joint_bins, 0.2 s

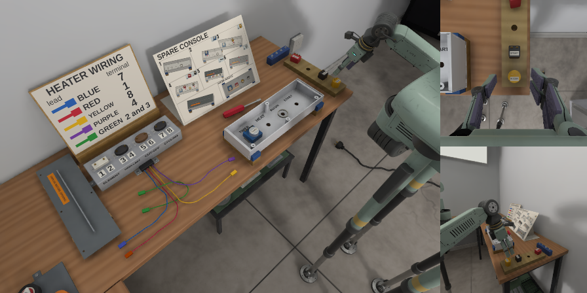R joints 93 84 -63 127 -86 97 23, 604 -188 126, 34 6 -94, 18 -98 0, 65. Torso joints 618. Base. Camera -10 743 960, 51 -28 -81, -51 -86 -2

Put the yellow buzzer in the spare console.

129 124 123 130 123 126 127 109 128 128 128 128
